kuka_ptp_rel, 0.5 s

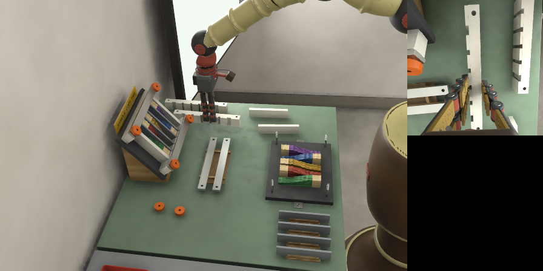R joints 9 38 23 67 0 52 -6, 737 -111 69, 0 0 -100, -6 -100 0, 22. Torso joints 186. Base. Camera 451 1081 1022, 20 -73 -65, -98 -19 -8

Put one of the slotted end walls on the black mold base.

PTP_REL {A1 -3.68, A2 -18.34, A3 5.74, A4 18.49, A5 -0.59, A6 -5.69, A7 29.42}
GRIP(12.2)
